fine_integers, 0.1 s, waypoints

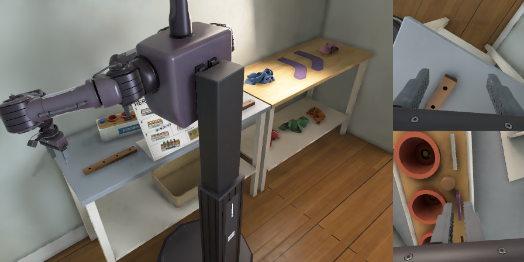R 569 -53 120, 0 0 -100, -92 40 0, 13. L 463 370 156, 0 0 -100, 96 28 0, 75. Base. Camera -640 667 985, 56 -58 -59, -73 -68 -4
56914,-5270,12043,17231,-26262,-41,1282,46346,36991,15578,18868,25079,-55,7452,0,0,0

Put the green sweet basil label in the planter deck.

56328,-6872,13008,17251,-26275,24,1282,46332,36930,15551,18911,25137,-42,7452,2,2,1
